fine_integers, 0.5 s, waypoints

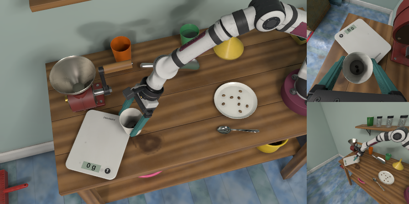R 436 -444 99, 47 -29 -83, -52 -86 0, 70. Camera 779 -99 1040, -41 -29 -87, -52 86 -4
43640,-44430,9924,27625,-7662,8337,7005

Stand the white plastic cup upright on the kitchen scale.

51067,-48656,9059,27048,-8754,8249,6816
